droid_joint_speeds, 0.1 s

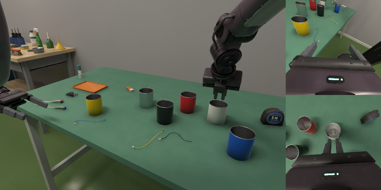R joints 23 94 -52 95 -33 -14 -64, 467 -586 142, 47 -24 -85, -45 -90 0, 14. L joints 66 46 -104 74 -27 56 -142, 467 106 103, -18 -91 -38, -98 14 14, 110. Torso joints 832. Camera -130 -308 421, 91 0 -41, -1 -100 -3

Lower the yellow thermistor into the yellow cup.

[-0.06, 0.10, -0.07, 0.15, 0.18, 0.09, -0.15, 0.73, 0.00, 0.00, 0.00, 0.00, 0.00, 0.00, 0.00, 0.00, 0.000]
